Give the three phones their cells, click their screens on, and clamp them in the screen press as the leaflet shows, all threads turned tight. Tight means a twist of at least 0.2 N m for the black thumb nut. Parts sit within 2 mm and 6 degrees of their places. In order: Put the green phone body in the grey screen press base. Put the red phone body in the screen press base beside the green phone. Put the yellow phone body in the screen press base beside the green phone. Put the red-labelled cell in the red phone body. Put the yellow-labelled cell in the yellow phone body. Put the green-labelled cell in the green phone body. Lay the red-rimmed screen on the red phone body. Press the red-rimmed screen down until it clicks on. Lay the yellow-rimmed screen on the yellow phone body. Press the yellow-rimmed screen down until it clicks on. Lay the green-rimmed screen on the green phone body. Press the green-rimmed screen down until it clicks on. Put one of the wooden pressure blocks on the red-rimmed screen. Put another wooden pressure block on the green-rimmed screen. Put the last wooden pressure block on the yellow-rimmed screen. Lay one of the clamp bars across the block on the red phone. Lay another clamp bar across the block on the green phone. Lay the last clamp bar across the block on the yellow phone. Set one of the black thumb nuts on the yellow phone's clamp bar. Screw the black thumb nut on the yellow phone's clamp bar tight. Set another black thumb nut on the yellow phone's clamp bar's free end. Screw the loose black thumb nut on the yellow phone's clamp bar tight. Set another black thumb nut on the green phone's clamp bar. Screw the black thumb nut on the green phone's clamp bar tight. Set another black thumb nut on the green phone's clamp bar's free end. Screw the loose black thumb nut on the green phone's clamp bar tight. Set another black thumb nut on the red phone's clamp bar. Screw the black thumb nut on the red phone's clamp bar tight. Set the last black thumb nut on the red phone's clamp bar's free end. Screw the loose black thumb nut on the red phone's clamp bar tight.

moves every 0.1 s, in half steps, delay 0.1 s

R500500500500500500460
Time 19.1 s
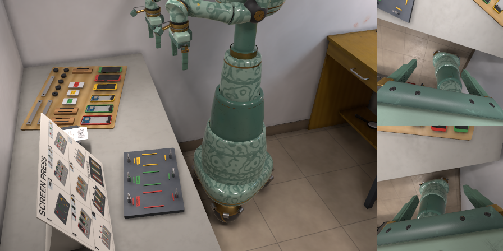C538 R464689653499600500467499594110e482597713 L494669570499600500467500594110e565626588

R500492500500500500460 L508500498
R503480499500500500462 L519498494
R502458501 L542498486
R502436501 L567500477
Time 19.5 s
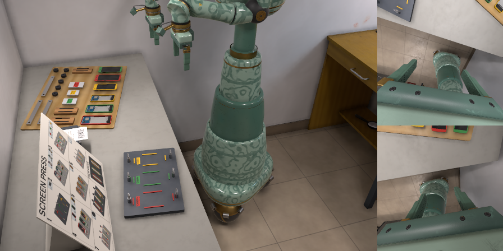C538 R464684653499600500467500594066e481595715 L498669569499600500467500594110e568627588

R500416500 L589500471
R500402500 L600502468
R500396500 L603504465
R500396500 L603506465e596494482
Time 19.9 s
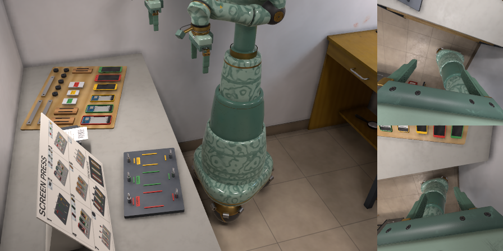C538 R464665653499600500467500594066e476586721 L519670563499600500467500594110e586628588

R500396500 L602510464
R501502503500500500500 L491498504500500500500
hold
R495500502 L463494514
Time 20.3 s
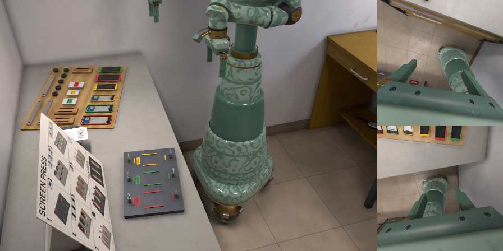C538 R464660653498600499467500594066e476584722 L523670561498600500467499595110e591627587

hold
R502500501
hold
B501501503
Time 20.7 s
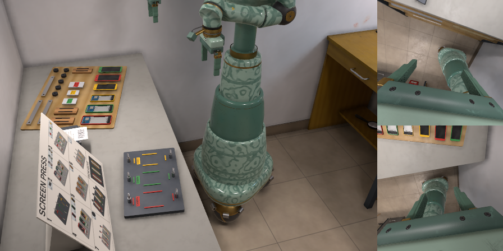C538 R464660653498600499467500594066e476584722 L523670561499600500467500594110e591627587

B505504509
B509508518
B513511527
B517514534
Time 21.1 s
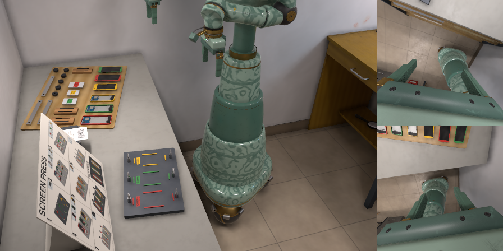C538 R461660645498600499462500593066e470584713 L525670556499600500463500593110e591627584

B521517541
B523520547
B525522553
B528524558
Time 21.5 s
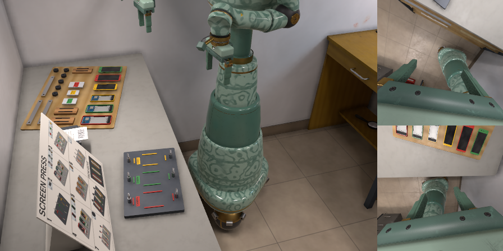C538 R456661619499600499450500587066e455584688 L531670540499600500451500587110e593627577

B530525561
B530526563
B531527564
B531527564
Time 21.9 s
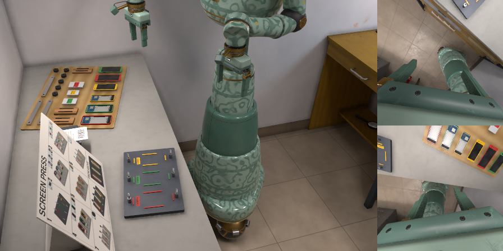C538 R454661588499600499437500577066e444584662 L541670522499600500437500578110e596627570

B531527564
B530526562
B528525558
B526523554
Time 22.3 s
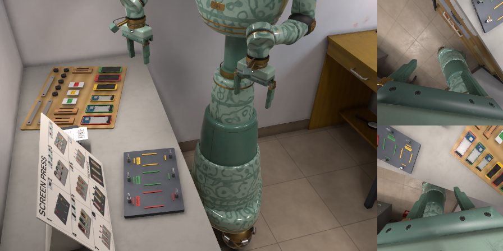C538 R460661549499600499422500563066e434584614 L558670502499600499422499563110e603627559

B524520549
B521517543
B518515536
B514512528
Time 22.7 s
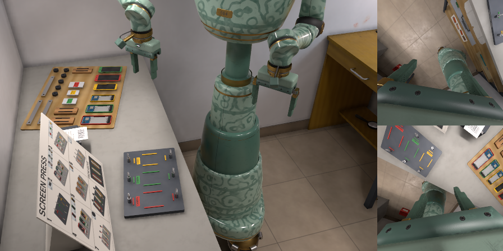C538 R467661527499600499415500553066e433584591 L570670492499600499415499553110e606627555

B510508520
B506505512
hold
hold
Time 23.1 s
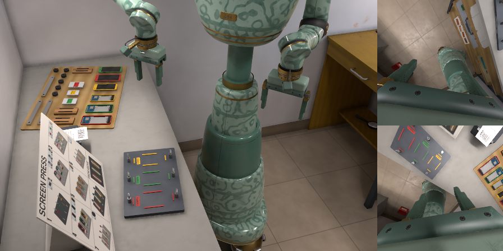C538 R471661518499600499413500549066e434584578 L576670489499600499413499549110e609627553

hold
hold
hold
R500486500500502500500 L511500504
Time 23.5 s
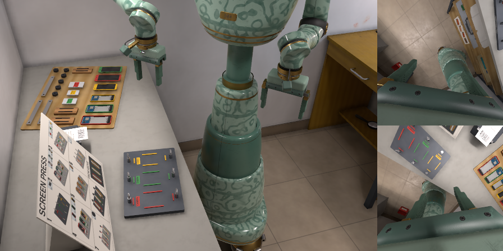C538 R470661518499600498413500549066e434584578 L575670489499600499413500549110e609627553

R499468502500506500500 L526498512
R496438503500512500500 L548498521
R493410505500516500500 L569500528
R484392512502524501500 L588504534
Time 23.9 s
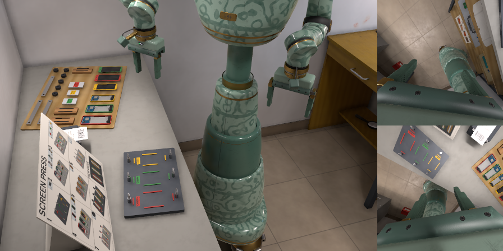C538 R469648519499600498417500555066e430578578 L584670493499600499413500549110e617626558

R476384519502530501500 L595508538
R461386529501536498500 L599514540
R445396538501540498500 L596520541
R428414552503542499500 L594530540
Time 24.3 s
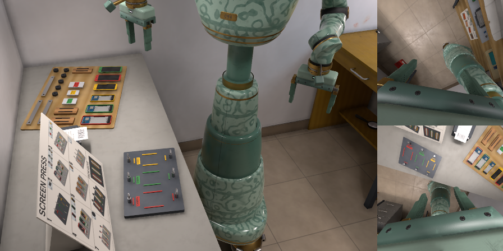C538 R463628523499600498430501572066e425567583 L602672500499600499413499549110e630621566

R416432559503542499500 L591540538
R407454566503542499500 L584550534
R401470569502542501500 L577562530
R397486572502542501500 L565576526
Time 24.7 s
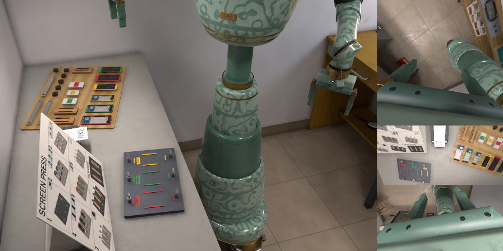C538 R445615536500600499456500590066e420556601 L621682508499600500413499549110e642611575

R397496572501540498500 L550586521498500499500
R397502572501538498500 L533586515
R397504572502534501500 L519580508
R406508567502528501500 L510558503
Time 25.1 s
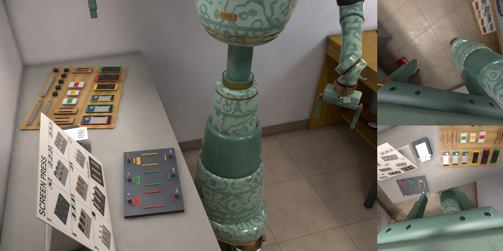C538 R420614553500600500486500599066e423552625 L630702512499600499413499549110e643611574

R418512558502522501500 L504536502
R442514539499514502500 L500516500
R468514521499508502500
R485510510
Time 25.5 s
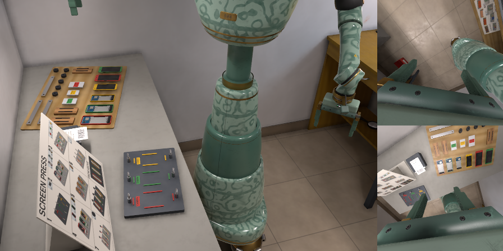C538 R408617562500600499497501600066e424552631 L631707512499600499413500549110e642612572

hold
hold
hold
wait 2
R501502498 L500502500
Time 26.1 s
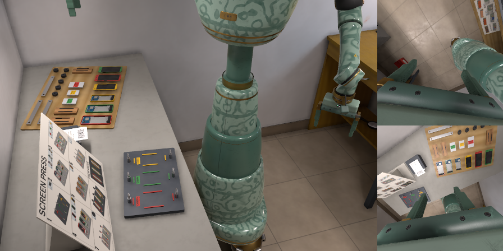C538 R407618563500600500498500600066e425552632 L631707512499600499413500549110e642612573

R501508498e499510497 L500508500e500510500
R502516501e500520500 L500516500e504516497
R502522501e500528500 L500522500e506522497
R499528502e500530500 L500528500e509526496
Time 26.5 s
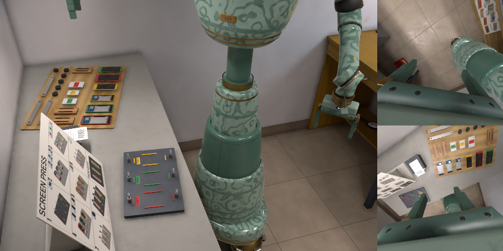C538 R407620562500600500498500600066e425554632 L631710512499600499413500549110e643614572

R498534499e498538499 L500536500e509532496
R500540500e498542499 L500540500e507536495
R502548501e499544497 L500546500e507538492
R500550500e499544497 L500552500e505540491
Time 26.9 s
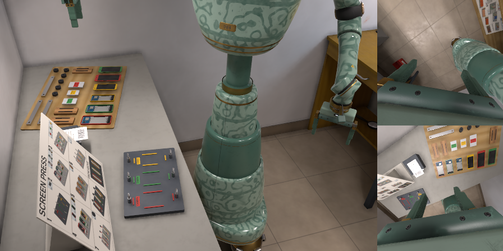C538 R407628562500600500498500600066e425561632 L631718512499600499413500549110e644620571

R500546500e499542497 L500546500e504540493
R500542500e498542499 L500540500e505538496
R500538500500500500500e498540499 L502538501e506538497
R500540500e498542499 L502540501e505540498
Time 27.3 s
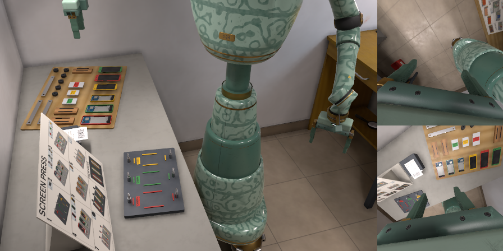C538 R407638562500600500498500600066e425571632 L631728512499600499413500549110e645629570

R500542500e498546499 L500544500e505542496
R502546501e500546500 L500546500e503542495
R500542500e500544500 L500542500e504540497
R500540500e498542499 L500540500e504540497
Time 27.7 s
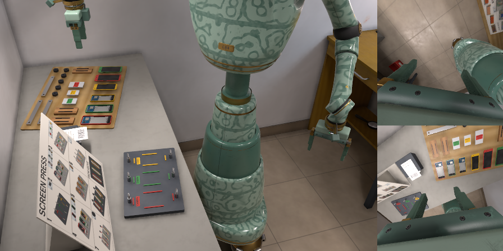C538 R407648562500600500498500600066e424580632 L631737512499600499413500549110e646638569

R500544500e498544499 L500542500e503540495
R500542500e498542499 L500542500e503538495
R500540500e498540499 L500540500e503538495
R500538500e498538499 L502538501e504538497
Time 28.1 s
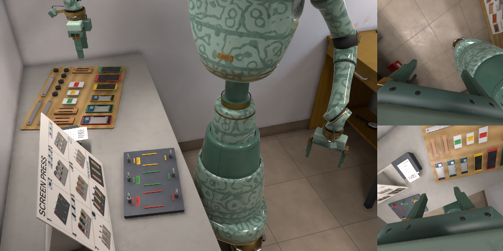C538 R407658562500600500498500600066e424591632 L631747512499600499413500549110e647648568

R502544501e498542499 L502542501e503540495
R500542500e498542499 L500542500e503540495
R500544500e499542497 L500544500e501540494
R500542500e499540497 L500544500e501538494
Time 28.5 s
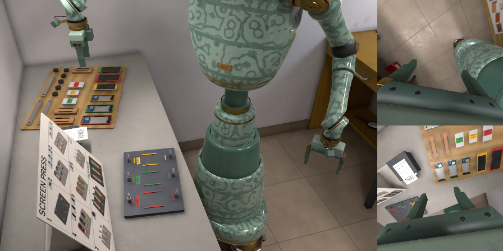C538 R407666562500600500498500600066e424598632 L631755512499600499413500549110e648654568

R502540501e498538499 L500538500e503536495
R500536500e498538499 L500536500e504536497
R500540500e499540497 L500542500e503538495
R500546500e497540496 L500546500e502540492
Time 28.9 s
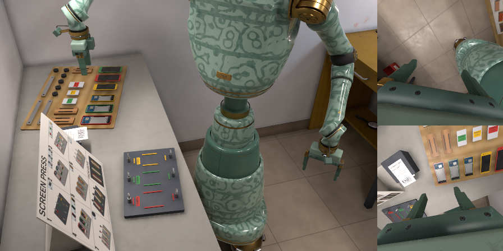C538 R407676562500600500498500600066e424608632 L631765512499600499413499549110e648664567

R500544500e499540497 L500542500e501538494
R500544500501500498500e499540497 L502542501e501538494
R502542501e499538497 L502540501e501538494
R500538500e498536499 L500538500e501536494
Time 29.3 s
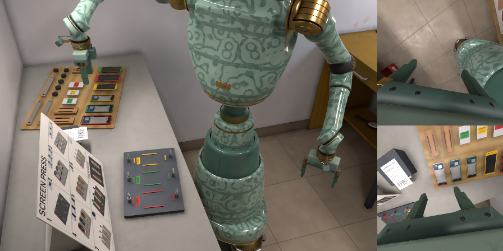C538 R407684562501600500498500600066e424615631 L631773512499600499413500549110e648670566

R500538500e498536499 L500540500e502536492
R500542500e498536499 L500542500e502536492
R500542500e498534499 L500542500e500536491
R500538500e498532499 L500538500e501534494
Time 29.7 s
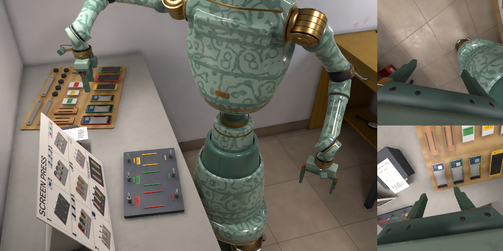C538 R407694562501600500498500600066e423624631 L631783512499600499413500549110e649679564

R500540500e498532499 L500540500e502534492
R502540501e498532499 L500538500e502534492
R500538500e498530499 L500538500e502534492
R500540500e499532497 L500540500e500536491
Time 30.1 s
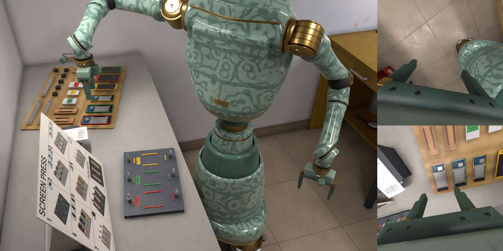C538 R407701562501600500498500600066e423629631 L631790512499600499413500549110e649685563

R500542500e499530497 L500542500e500536491
R500540500e499528497 L500542500e501534489
R502540501e499526497 L500540500e502532488
R500536500e499524497 L500536500e504530489
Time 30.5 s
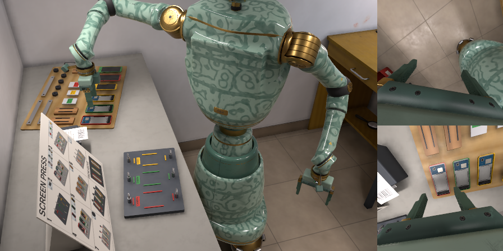C538 R407711562501600500498500600066e423637630 L631801512499600499413500549110e650694560

R499532502e501520498 L500532500e505528491
R502524501e501516498 L500526500e506524494
R502516501499500502500e501508498 L500518500e507516492
R502512501e501502498 L500512500e505508491
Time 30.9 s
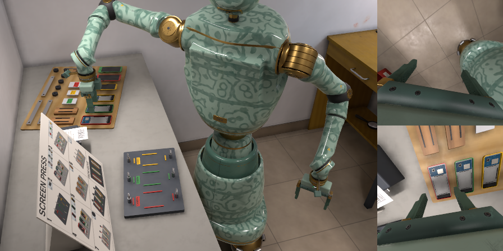C538 R407717562500600500498500600066e423640630 L631806512499600499413500549110e651698559

R500504500e499496497 Le504502493
L501502498
hold
hold
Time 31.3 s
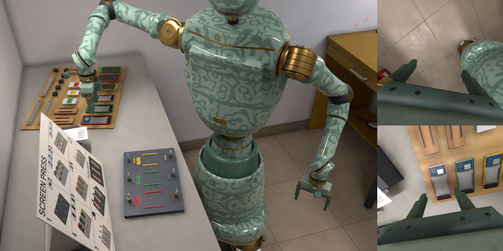C538 R407717562500600500498500600066e423639629 L631807512499600499413500549110e651699558

hold
R500496512500500500497
R500492525
R497490551
R497494572
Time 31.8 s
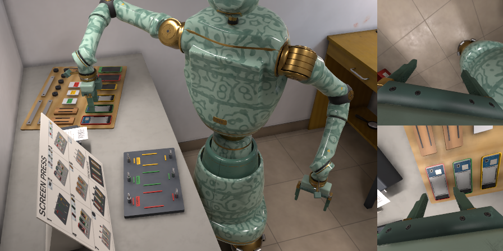C538 R407716565500600500498500600063e424637631 L631807512499600499413500549110e651699558

R498498579
R497502572
R498508549501500498500
R498512524
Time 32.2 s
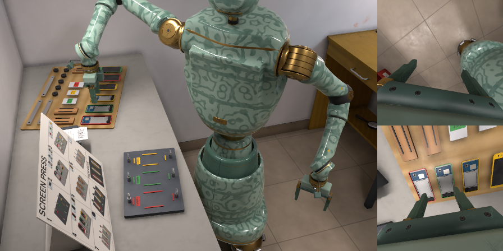C538 R406716582500600500498500600063e434625638 L631807512499600499413499549110e651699558

R500510509
hold
hold
hold
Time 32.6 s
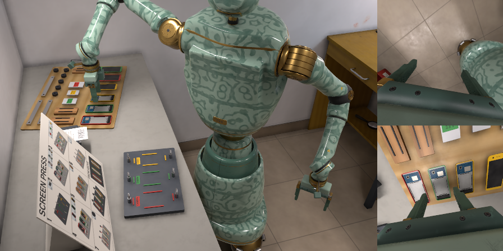C538 R406718583500600500498500600063e434625639 L631807512499600499413499549110e651699558

hold
R500508500
R500518500
R502536501500502500500
R501550503e485528494
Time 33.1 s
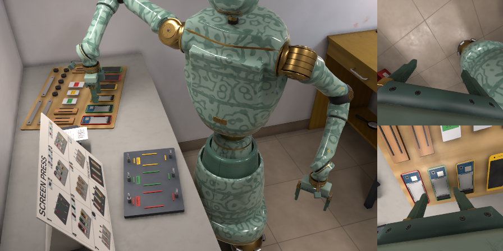C538 R406720583500600500497500600063e433626638 L631807512499600499413499549110e651699558

R502556501
R500550500499500502500
R502536501
R502522501
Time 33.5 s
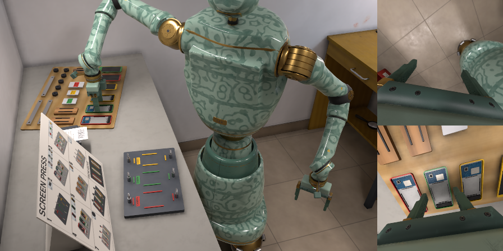C538 R406731583500600500498500600063e429632636 L631807512499600499413500549110e652699558

hold
hold
hold
R500500500500500500488
